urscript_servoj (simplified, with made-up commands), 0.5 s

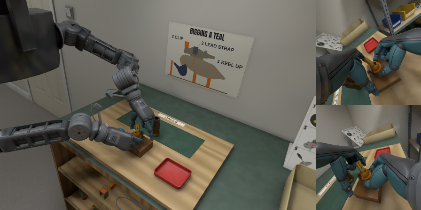R joints 48 19 -57 83 -134 36 -111, 636 92 70, -1 82 -58, 100 1 0, 14, tips 15 27 124, 15 67 125, 6 45 62, -10 43 56. L joints 60 33 -62 95 36 -78 51, 636 124 81, 2 0 -100, -100 3 -2, 66, tips 15 9 124, 15 -100 125, 6 -43 74, -10 -40 66. Torso joints 467. Camera 1061 -398 614, -48 71 -51, 80 60 7
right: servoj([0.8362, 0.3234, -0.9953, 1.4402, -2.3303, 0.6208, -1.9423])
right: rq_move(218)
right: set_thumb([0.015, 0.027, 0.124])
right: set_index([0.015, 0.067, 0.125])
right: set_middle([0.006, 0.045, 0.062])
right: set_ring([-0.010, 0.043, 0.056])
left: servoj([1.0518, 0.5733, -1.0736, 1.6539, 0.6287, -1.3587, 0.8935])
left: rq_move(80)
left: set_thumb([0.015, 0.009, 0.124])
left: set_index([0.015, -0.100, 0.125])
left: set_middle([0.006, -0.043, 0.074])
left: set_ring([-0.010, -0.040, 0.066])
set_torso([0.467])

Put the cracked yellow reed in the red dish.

right: servoj([0.8316, 0.3241, -0.9993, 1.4358, -2.3328, 0.6236, -1.9431])
right: rq_move(255)
right: set_thumb([0.016, 0.061, 0.110])
right: set_index([0.021, 0.036, 0.112])
left: servoj([1.0788, 0.5706, -1.0531, 1.6714, 0.6447, -1.4060, 0.8980])
left: rq_move(174)
left: set_thumb([0.016, -0.014, 0.109])
left: set_index([0.017, -0.072, 0.108])
left: set_middle([0.006, -0.043, 0.073])
left: set_ring([-0.010, -0.041, 0.065])
